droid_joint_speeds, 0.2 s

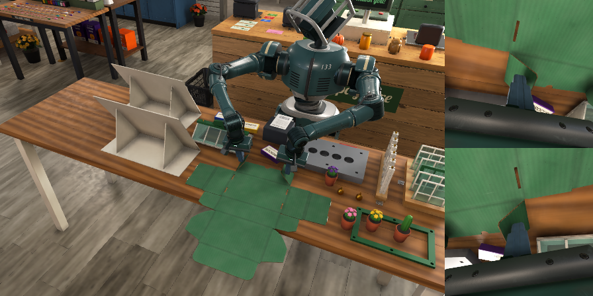R joints 95 29 -107 71 -68 85 35, 522 -168 56, -22 11 -97, 4 -99 -12, 0. L joints 96 11 -108 63 -64 81 49, 520 34 56, -20 -11 -97, 4 -99 10, 0. Torso joints 359. Base. Camera 1542 201 960, -72 -32 -62, -40 91 0

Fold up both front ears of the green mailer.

[0.35, 0.27, 0.06, 0.36, -0.28, -0.17, 0.07, 1.00, 0.44, 0.37, -0.03, 0.64, -0.30, -0.21, 0.22, 1.00, 0.000, 0.000, 0.000, 0.00]
